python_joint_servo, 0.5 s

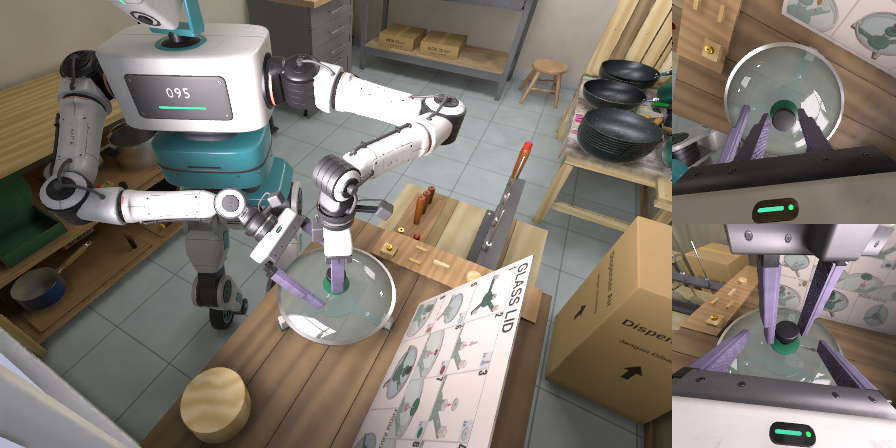R joints 68 -8 -98 91 -151 40 -131, 365 319 81, 27 79 -55, 95 -33 0, 128. L joints 71 74 -71 121 86 -93 142, 371 332 98, -1 0 -100, 99 11 -1, 52. Torso joints 345. Base. Camera 834 355 716, -70 -4 -71, -5 100 0
right.servo_j([1.187, -0.131, -1.706, 1.584, -2.640, 0.705, -2.280])
right.gripper.move(0.128)
left.servo_j([1.237, 1.290, -1.240, 2.109, 1.500, -1.631, 2.487])
left.gripper.move(0.052)
torso.move(0.345)
base.move(0.000, 0.000, 0.000)

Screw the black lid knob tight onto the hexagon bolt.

right.servo_j([1.188, -0.139, -1.718, 1.566, -2.620, 0.710, -2.287])
left.servo_j([1.234, 1.297, -1.237, 2.108, 1.504, -1.623, 2.746])
left.gripper.move(0.037)
